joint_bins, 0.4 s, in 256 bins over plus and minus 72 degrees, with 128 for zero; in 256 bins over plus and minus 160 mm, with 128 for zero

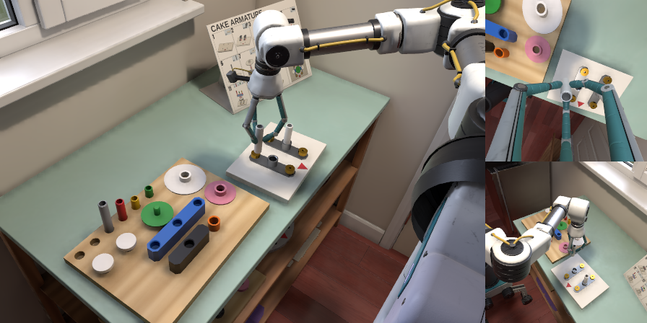R joints 87 75 -98 114 84 -80 134, 486 -429 158, 0 0 -100, -8 -100 0, 16, tips 0 -15 198, 13 7 198, -12 7 198. Torso joints 424. Base. Camera 86 277 830, 39 -62 -69, -81 -58 7

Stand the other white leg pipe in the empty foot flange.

129 132 120 124 127 135 121 1 128 128 128 128 128 128 128 128 128 128 128 128 128
